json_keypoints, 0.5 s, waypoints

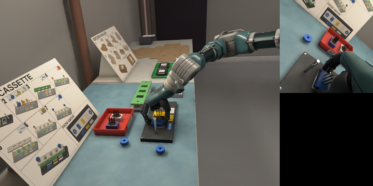R 611 -110 887, 0 0 -100, 100 -7 0, 44, tips 15 17 125, 24 76 125, 6 76 125, -10 43 56, -22 42 51. Base. Camera 542 588 1325, 16 -90 -42, -99 -13 -9
{"arm": {"points": [610.9, -110.3, 1007.4, 578.8, -108.1, 887.4, 642.9, -112.8, 887.3], "thumb": [15.2, 16.5, 124.5], "index": [23.6, 75.8, 125.4], "middle": [6.3, 75.8, 125.5], "ring": [-9.9, 42.7, 56.0], "little": [-21.8, 41.6, 51.1]}, "base": [0.0, 0.0, 0.000]}

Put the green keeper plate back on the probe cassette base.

{"arm": {"points": [610.5, -109.8, 1020.5, 573.1, -107.2, 900.6, 647.8, -112.6, 900.5], "thumb": [15.2, 11.0, 124.5], "index": [23.6, 81.5, 125.4], "middle": [6.2, 81.4, 125.4], "ring": [-9.9, 40.3, 62.2], "little": [-20.9, 39.3, 56.3]}}
